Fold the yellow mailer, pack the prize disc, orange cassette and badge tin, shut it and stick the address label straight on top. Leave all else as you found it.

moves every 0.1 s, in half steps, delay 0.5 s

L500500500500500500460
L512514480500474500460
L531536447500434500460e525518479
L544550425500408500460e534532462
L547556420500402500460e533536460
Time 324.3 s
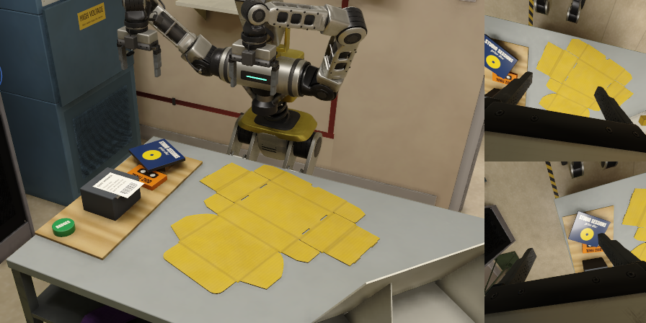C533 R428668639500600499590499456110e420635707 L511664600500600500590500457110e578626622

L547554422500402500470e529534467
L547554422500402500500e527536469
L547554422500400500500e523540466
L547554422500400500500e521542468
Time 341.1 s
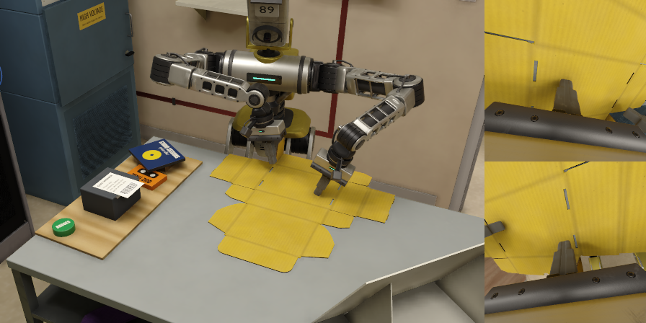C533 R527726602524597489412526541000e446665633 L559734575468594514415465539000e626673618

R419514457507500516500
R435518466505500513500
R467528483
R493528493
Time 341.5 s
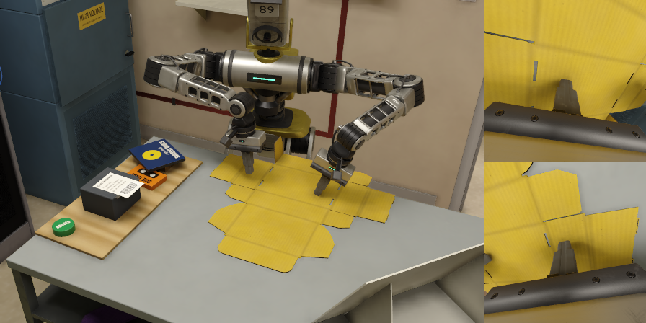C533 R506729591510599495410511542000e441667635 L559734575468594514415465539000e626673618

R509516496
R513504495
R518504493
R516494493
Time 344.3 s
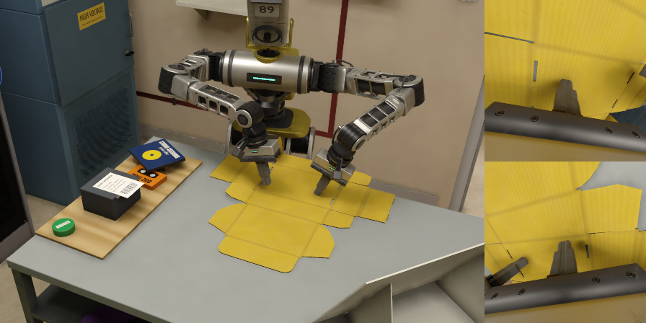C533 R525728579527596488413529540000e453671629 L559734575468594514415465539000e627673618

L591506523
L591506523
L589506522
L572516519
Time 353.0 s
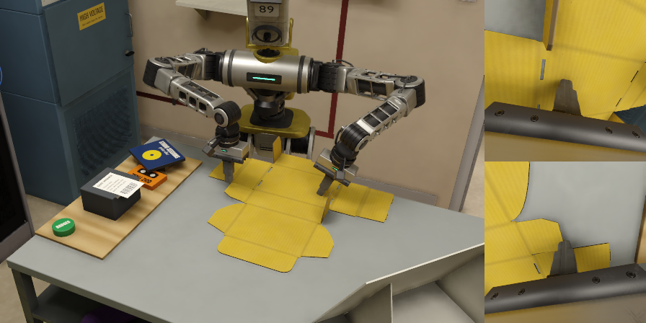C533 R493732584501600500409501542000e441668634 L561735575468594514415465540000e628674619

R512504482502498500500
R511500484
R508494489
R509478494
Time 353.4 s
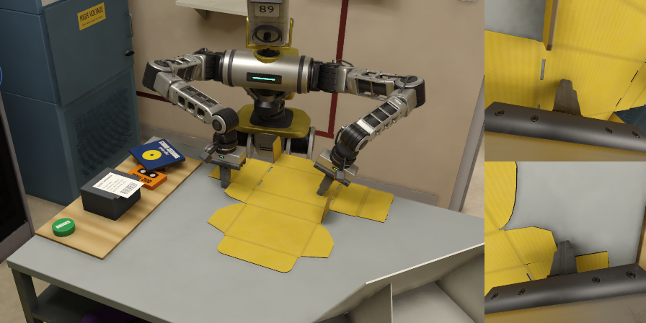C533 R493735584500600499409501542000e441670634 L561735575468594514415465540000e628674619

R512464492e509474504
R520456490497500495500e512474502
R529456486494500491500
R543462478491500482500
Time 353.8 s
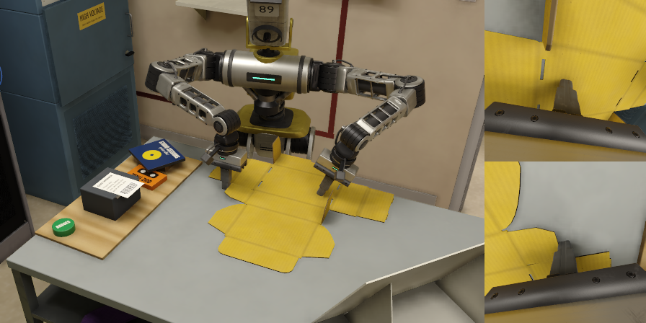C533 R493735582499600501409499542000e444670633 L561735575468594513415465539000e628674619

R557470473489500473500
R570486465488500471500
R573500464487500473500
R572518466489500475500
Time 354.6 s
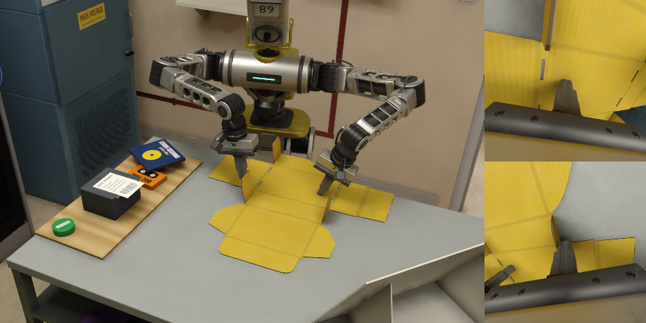C533 R508722576519598491411521540000e447667632 L561735575468594513415465539000e628674619

R505510495
R489476502504502509500
R482454511508498520510
R508464520496482520507
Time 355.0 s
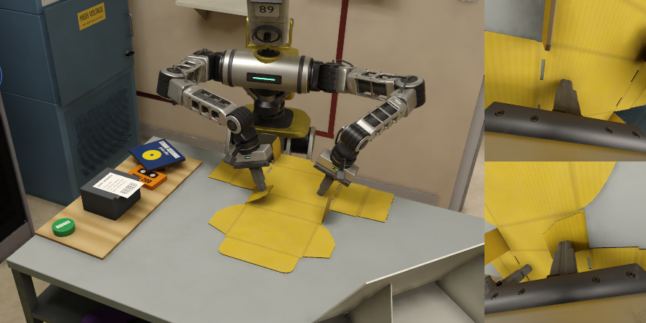C533 R520730570531594486414534539000e452674629 L561735575468594513415465539000e628674619

R543488529483466513500 L502524502
R559502532476456509505 L500494502
R561502533476456509509 L498466498503496496510
R562500535476456509500 L491462482501462496508
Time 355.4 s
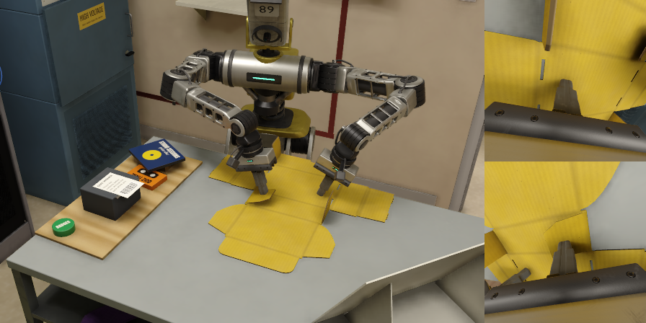C533 R520727571524596488412527539009e456672628 L561735575468594513415465539000e628674619

R562498535474456509505 L484480466501426494510e494478501
R562500535474456509500 L484496460503410495500e490478498
R562500535476456509508 L484498458503408495507e483474494
R562500535476456509500 L484498460504408493500
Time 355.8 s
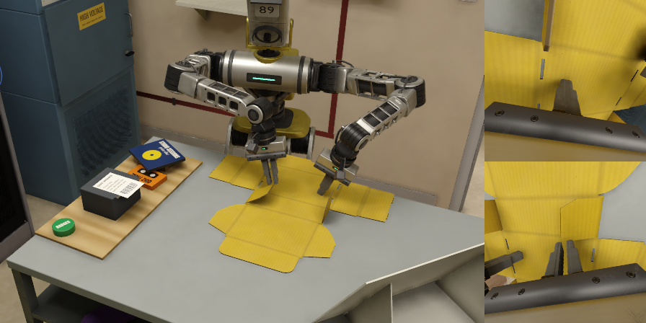C533 R529726576520596481403523512013e458669629 L561733575469594514415466539000e628674619

R562502535476456507511 L486500460504406493516
R562502535476456507500e536484503 L488500461502406492500
R564502538476458509511 L488498461501406494529
R564502538474458509500 L487496463501406494500
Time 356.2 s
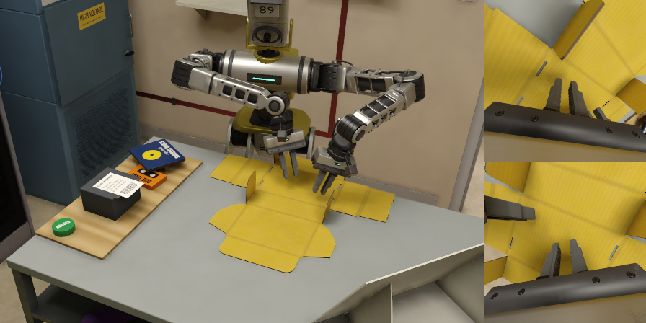C533 R543725584522593469404515476026e463665629 L558729568469595499406469489021e627670619

R564504538474456509511 L491498465503414495539e448492475
R564502536476456509500 L499500477503446496500
R564502536476456509511 L511502488500480498509
R566500538476458507500 L522500490
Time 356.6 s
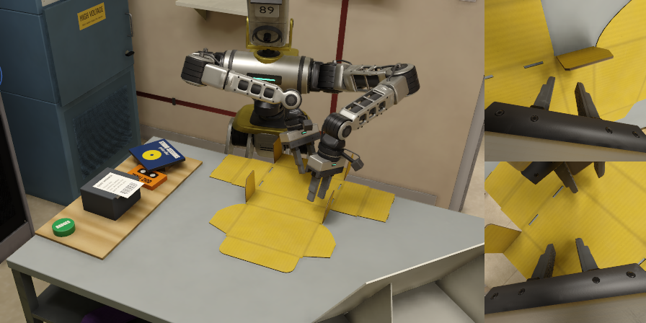C533 R556726592527588460417501444048e471662629 L555729559481597483434475430052e620664616

R560506537478460508500 L527500489
R535534519485474505500 L529500488
R508558500 L527502487
R497544495e500534488 L516502491
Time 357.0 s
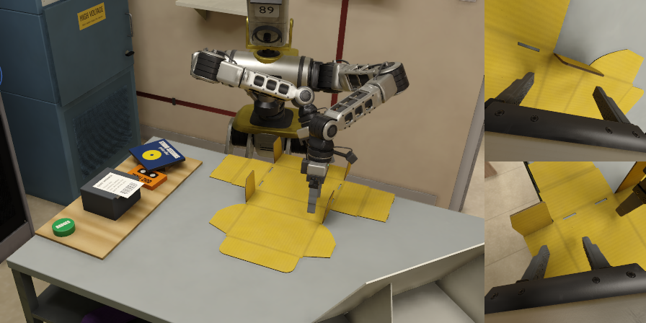C533 R570726600536582454440482422070e481660631 L554728553494598479475478406106e610661612

R498516498e497518493
hold
L500500500
L502502502
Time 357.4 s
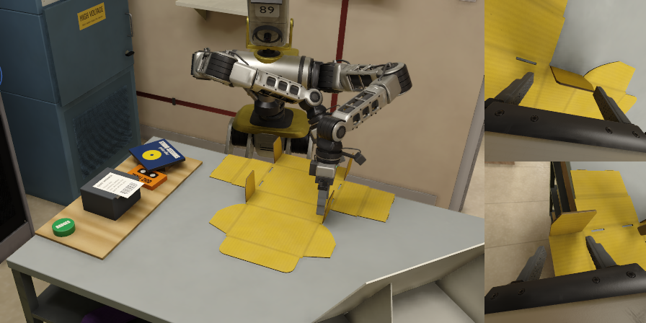C533 R580731606543577453461468414070e489661632 L560728551495597478475477406106e613661613

R499500496 L504516511494500501500
R496500489 L505528517489498504500
R495502485 L503522513e525514509
R493498486500498498500
R495486493501498494500 L502514502500500500503
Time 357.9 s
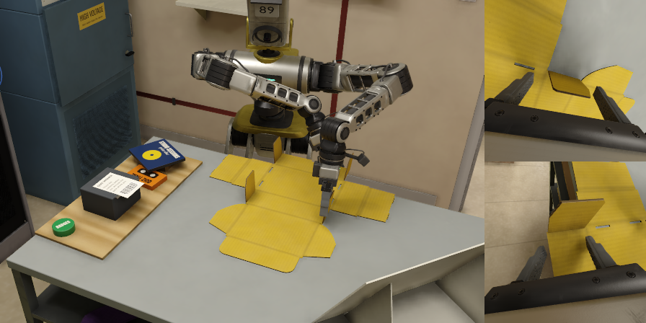C533 R580735606543577453461469414070e489666630 L561728550495597478475477406106e613662613

R499468496500498490488
R499454496503498484500
R493448484506498479482 L503518505502500498500
R489456473511498474500
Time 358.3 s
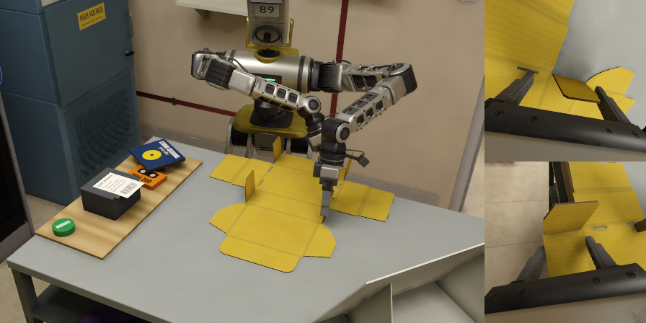C533 R580735604544577453461469413070e488666630 L562731552493596473476472407105e618664615

R483466456514500470484
R479478453516500471500
R476494450515500475487
R483502464511502484500e472520496 L505516505
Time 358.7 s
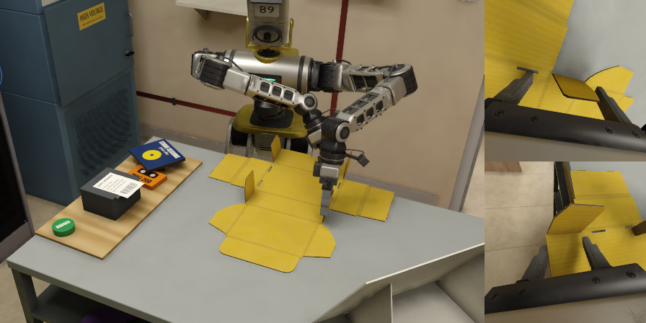C533 R580728605552574457461476411044e481665629 L562730552492596472477471407107e618664615

R493504484506502493486e490504500 L507512507504502499492
R499502496e498502500 L516490520513508495500
L526466532526514491494
R496502491 L526452540533516490500
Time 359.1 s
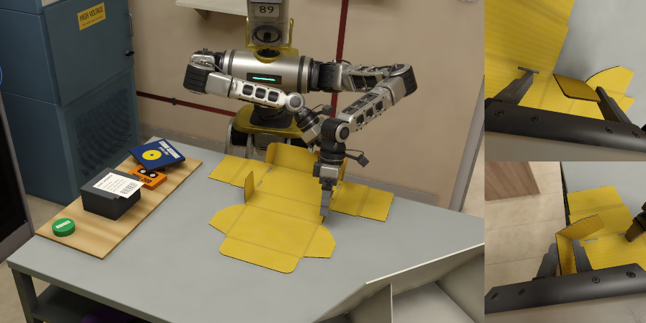C533 R577721599566566465460492409026e471669627 L561730552493596472477471407108e618664615

R493502486 L526456542533516488497
L525464546529514488500
L526476550525514489500
L530490555
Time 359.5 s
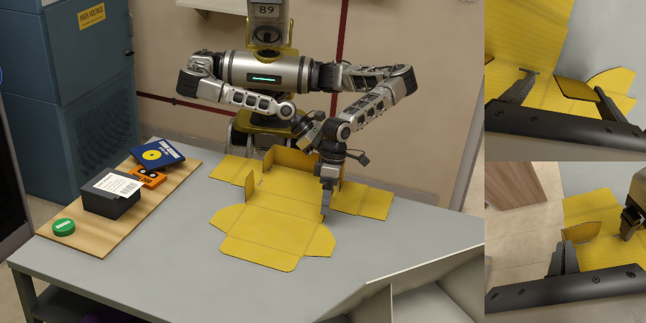C533 R576721596572563469460501408002e467672627 L563730554494597476474476407100e618663615

L529506557509502498494
R495502487 L526520552502500500500
L522528543500500500493
L515526526
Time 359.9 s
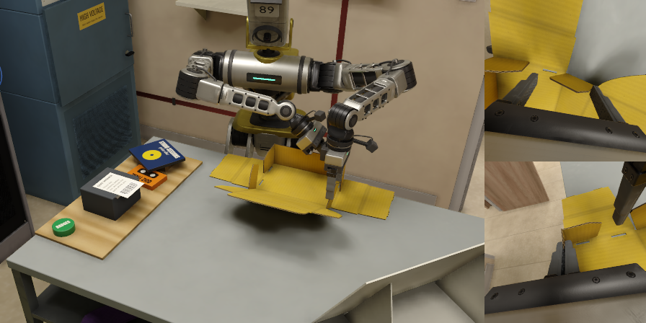C533 R576721596572563471461502408002e467672627 L568719561499600497463497407093e617660616

L506518509504500499494
L505520505
R497502495500504502526 L504520501
hold
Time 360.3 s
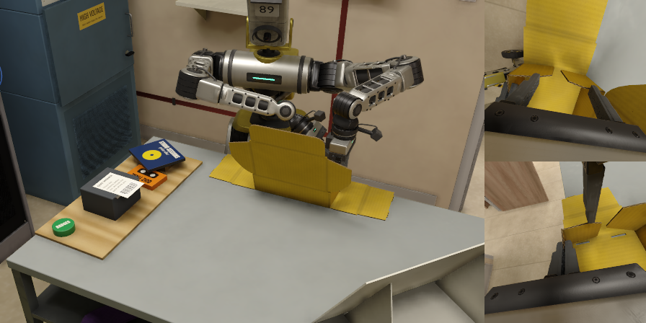C533 R576721596572563470461501408002e467672627 L573717572500600499459499409087e625660622

hold
R502502498
R498498502502502502500
R469472512511510508500
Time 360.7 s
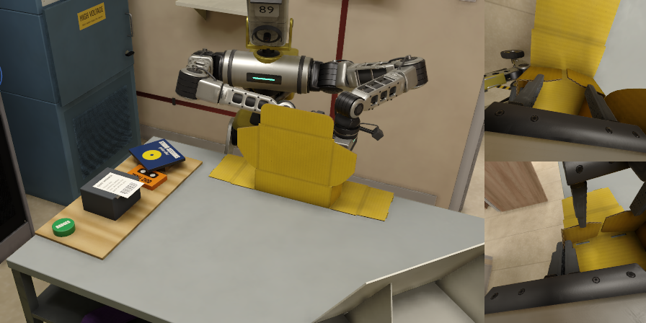C533 R575721596572563469460501408002e467672627 L574718574499600498459498409074e628661624

R438448526519522516500
R417452536528530522500
R406470540534534525500
R398490540535536528500e461448531
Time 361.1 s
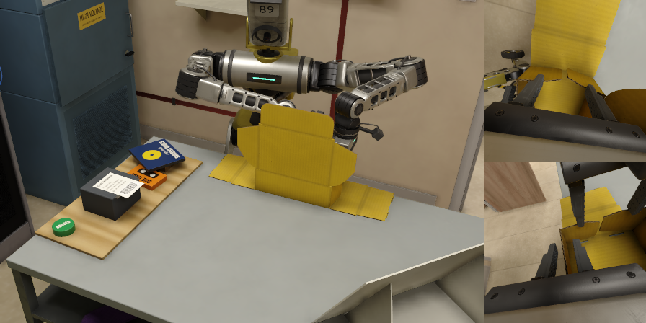C533 R575721595571563468458500409028e467672627 L574718574499600498459498409074e628661624

R393502543537538530494
R391506543539538530500
R391506545539538530495
R391508543537540530500
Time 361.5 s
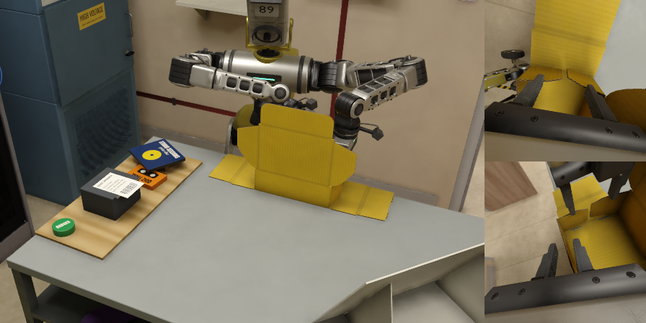C533 R561712601556576468443508418028e458660632 L574718574499600498459498409074e628661624

R392510537533542527496
R392520517524546521500
R395530495513550515496
R398538479504554509500e449500530
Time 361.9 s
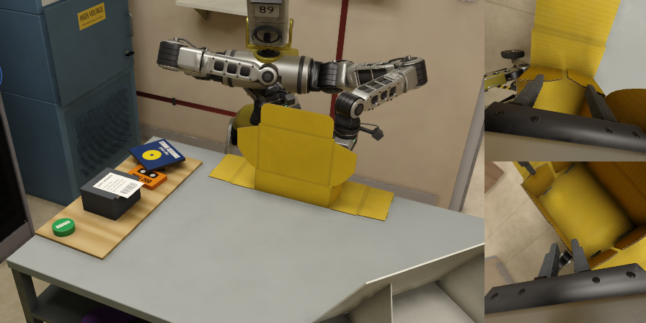C533 R541711609534591476423512437022e452653636 L574718574499600498459498409073e628661624

R404540470499554506500
R404540468497554505500
R404542468496554507492
R404540468496554507500
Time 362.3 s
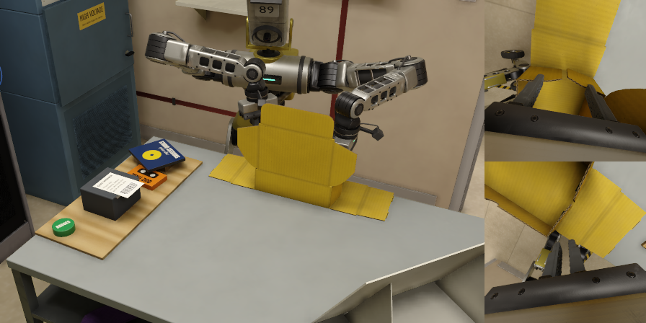C533 R517714617511599491406508468013e442651642 L574718574499600498459498409074e628661624

R410538469497550505500
R445524481497532504500
R481508494
hold
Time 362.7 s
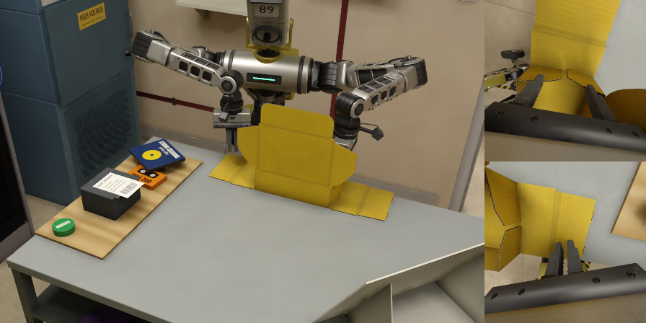C533 R495722611502599489400503508008e431652648 L574718574499600498459498409074e628661624

hold
hold
hold
R503500496
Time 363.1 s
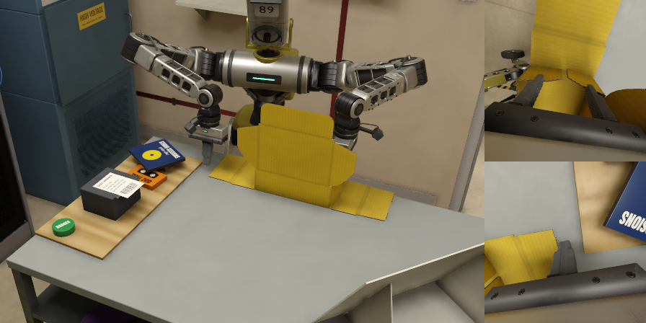C533 R478730606495599488409501541000e424655652 L574718574499600498459498409074e628661624

R503500495
R503502496
hold
hold
hold
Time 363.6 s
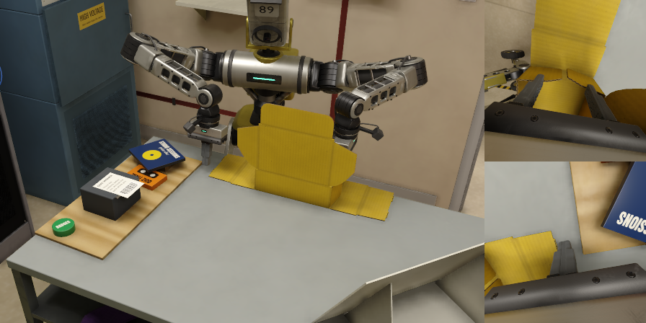C533 R477729606494599487409500541000e424655653 L574718574499600498459498409073e628661624

R503524495500498500500
R506544491e509512484
R508532491
R510508492
R514502491
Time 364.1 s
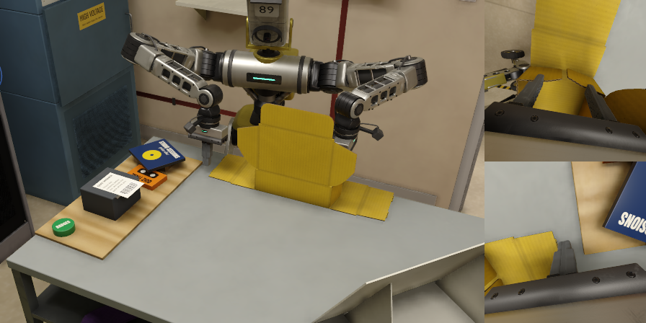C533 R478730605494599487409500541000e424655652 L574718574499600498459498409073e628661624

R514500491
R516482491489500494500
R518462491478500489500
R522446490471500482500
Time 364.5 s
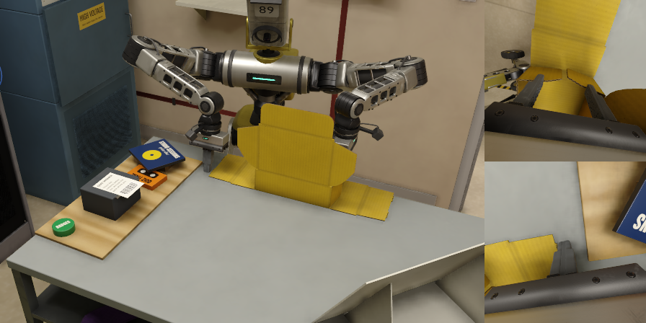C533 R478735604494599487409500540000e426657650 L574718574499600498459498409074e628661624

R529444486470502478514
R534458484468504475500
R536476483469504473540
R534490484469504473500
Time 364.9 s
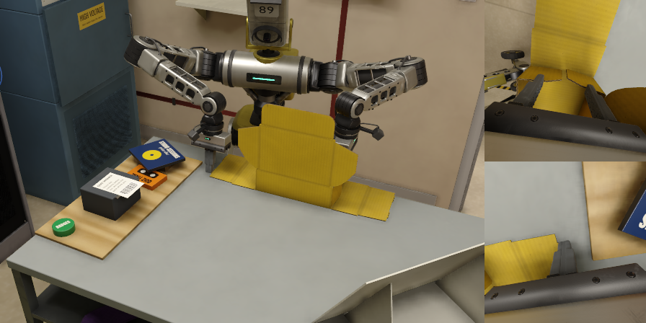C533 R480734603495599485409501541000e426656649 L575718574500600498459498409073e628661624

R529498488472504476500
R520502492483502484500
R509502496
hold
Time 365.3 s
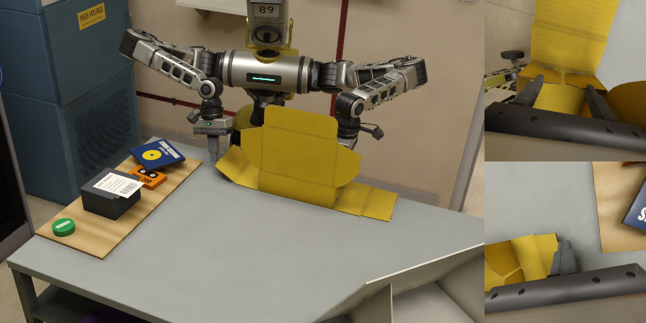C533 R486723601510592461412526539000e420655658 L575718574500600498459498409074e628661624

hold
hold
hold
R503502496498502500504 L498530502
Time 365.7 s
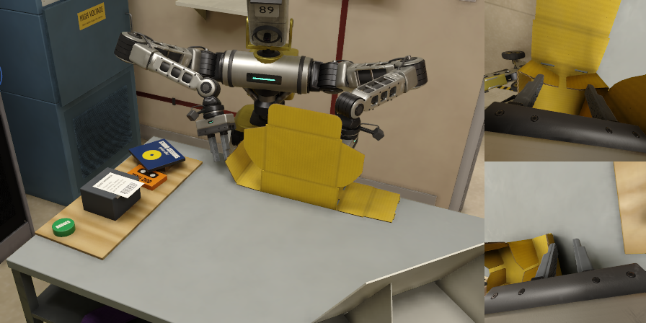C533 R490722599520582447417544536040e417657659 L575718574500600499459499409074e628661624

R507502495496502497512e505496497 L498538502
R518498491495502495500 L500540502
R529492486493502494512 L500540500
R536486483490502490500
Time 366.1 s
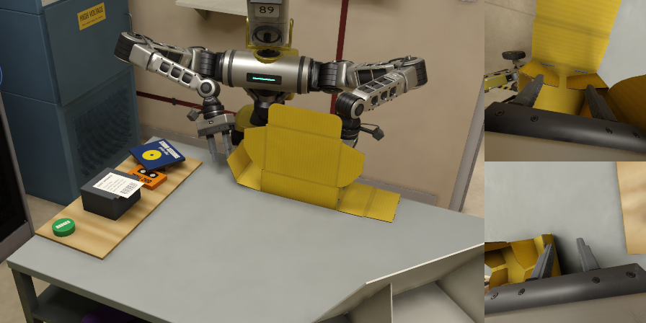C533 R491722599521582447418544536040e417657659 L575718574500600499459499409074e628661624

R537484481486504487508
R539482479486504487500
R543484478488504489505e521498476
R548490477490502490500e526500471
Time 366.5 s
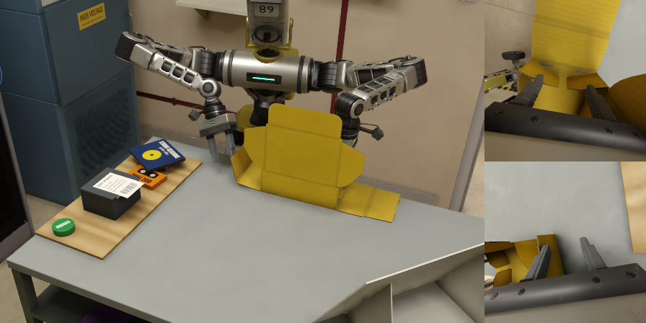C533 R493721598522579443419547536063e418657659 L575718575500600499459499409074e628661623

R550496476494500489500e527508469
R550500474496500489500e529508467
R550500474496500491500
R533502480
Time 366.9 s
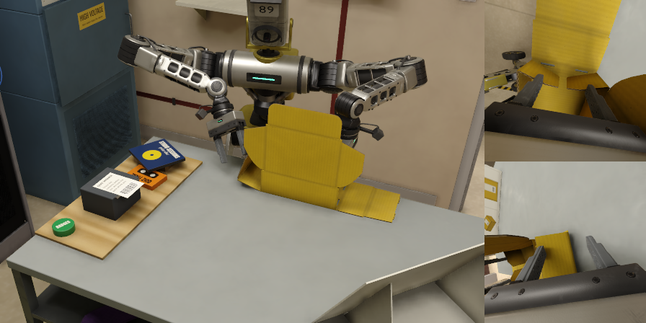C533 R501718595526572435425557533076e421658654 L575718575500600499459499409075e627661623

R512504490
R501502494500500498500 L500540500
R501504496
R496502499
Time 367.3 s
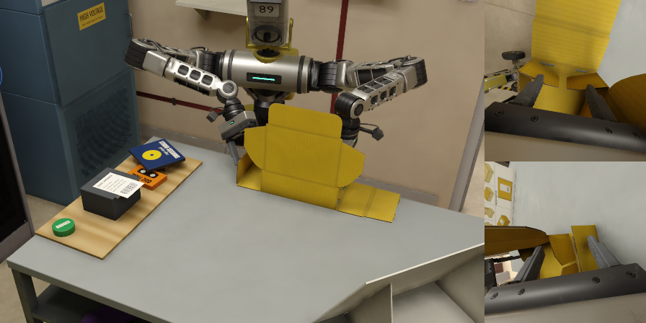C533 R511716591531566432430564530076e427658648 L575718575500600499459499409073e628661623

R469502512
R438500524e438504553
R420500531505496497500e425504577
R420502531509492496500e425508587
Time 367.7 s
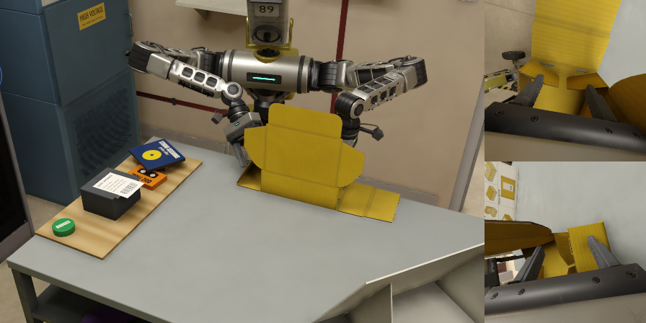C533 R514716589532565431431566530076e430659645 L575718575500600499459499409073e628661623

R429502526511490496500e438512583
R443504521511492496494e455512570
R463506513511492498500
R483506505508494500464
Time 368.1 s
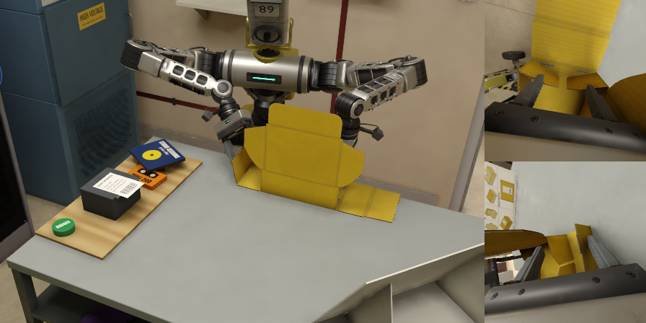C533 R505715594533565431431566530076e423660650 L575718575500600499459499409073e628661623

R494506499508496502500
R499508496509496506461
R501506494508496510500
R501506496508498510500
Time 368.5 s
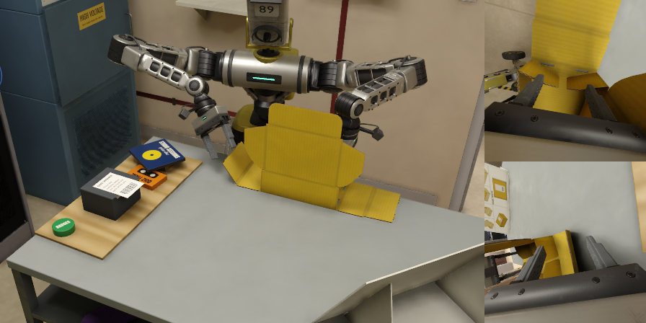C533 R490716600539569438431566530070e409662668 L574718575500600499458499409073e628661623

R501504496
hold
hold
hold
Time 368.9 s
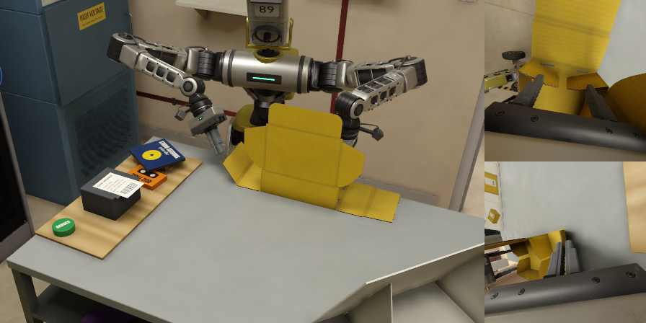C533 R489717600539573444428563531000e408662670 L574718575500600499458499409073e627661623

hold
R499504494
R499506494
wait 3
R494526499508498510500
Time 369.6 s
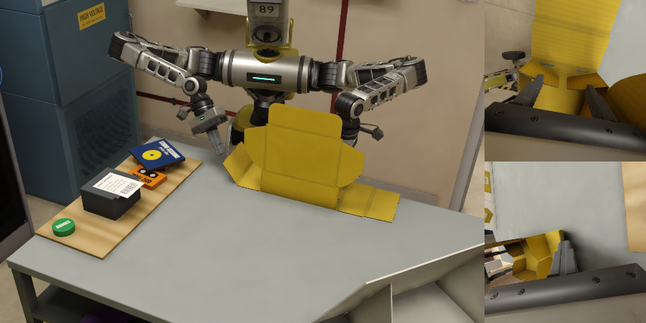C533 R489717600537576446426559532000e410661668 L574718575500600499459499409073e627661623

R494550499516496520500e523488468
R517560487518496522500e545482440
R541558478514498519500e565484420
R552548474509500516500
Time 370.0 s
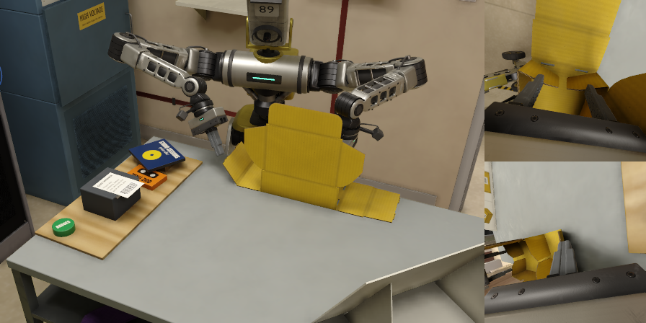C533 R489717600537575446426559532000e410661668 L574718575500600499459499409073e627661623

R552528474502500511500
R541496478493502503500
R530466484484506497500
R530450484479508492500
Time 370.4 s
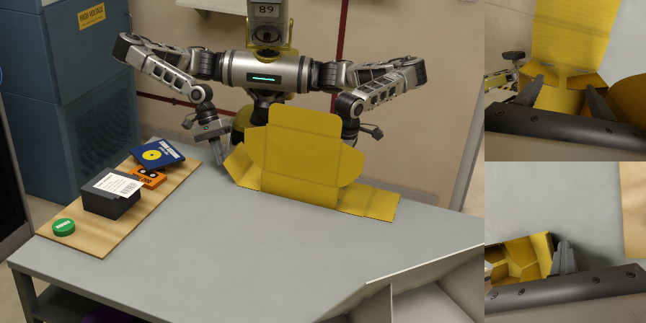C533 R492729598527586456418544536000e419658656 L574718575500600499459499409073e627661623

R539446481480508490500e514478501
R543450478480506488500e519482496
R548460477480506486500e521492488
R550476476484506487500
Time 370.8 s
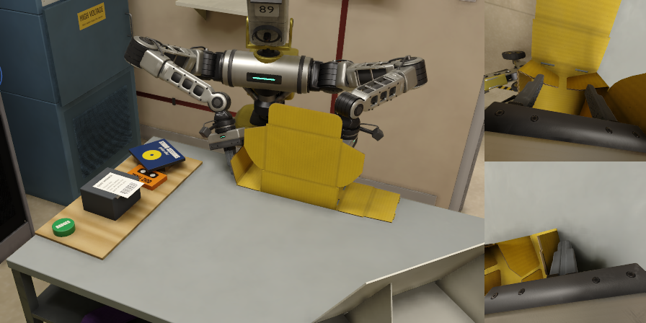C533 R501729594522585452417543536000e428656649 L574718575500600499459499409074e627661623

R548486477488504489510
R537496481493502493508
R523504486499500496532
R517512489501500496500
